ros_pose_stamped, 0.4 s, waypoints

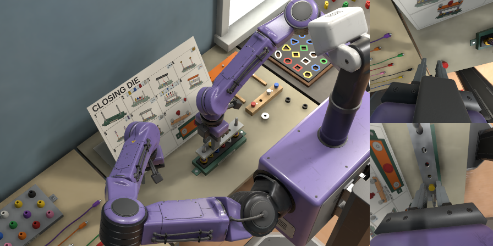R 400 33 103, 0 0 -100, -100 0 0, 25. L 429 263 132, 0 0 -100, -50 -87 0, 26. Base. Camera -234 704 1496, 43 -39 -81, -69 -72 -2
right_pose: {position: {x: 0.3996, y: 0.0329, z: 0.1034}, orientation: {x: 0.707, y: -0.707, z: 0.000, w: 0.000}}
right_gripper: {position: 0.0254}
left_pose: {position: {x: 0.4288, y: 0.2634, z: 0.1316}, orientation: {x: 0.966, y: -0.258, z: -0.001, w: 0.001}}
left_gripper: {position: 0.0262}
base: {forward: 0.0000, left: 0.0000, turn_left: 0.000}

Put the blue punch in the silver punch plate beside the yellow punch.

right_pose: {position: {x: 0.4416, y: -0.0405, z: 0.1334}, orientation: {x: 0.707, y: -0.707, z: 0.000, w: 0.000}}
base: {forward: -0.0001, left: 0.0000, turn_left: 0.000}
